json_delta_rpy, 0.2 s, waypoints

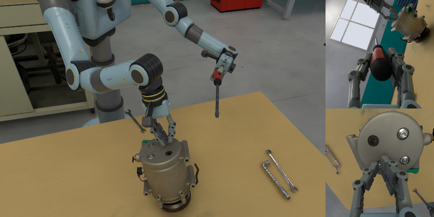R 612 -451 234, 30 -2 -96, -90 -34 -27, 6. L 639 -83 253, 11 -98 14, -22 -17 -96, 30. Camera 851 -938 824, -35 67 -65, 88 47 1

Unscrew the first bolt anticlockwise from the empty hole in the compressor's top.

{"right": {"position": {"x": -0.1, "y": 0.2, "z": -0.5}, "rotation": {"roll": 0.0, "pitch": 0.0, "yaw": -0.1}, "grip": 0.22}, "left": {"position": {"x": -0.5, "y": 0.1, "z": 0.6}, "rotation": {"roll": -0.2, "pitch": 0.0, "yaw": 0.0}, "grip": 0.01}}
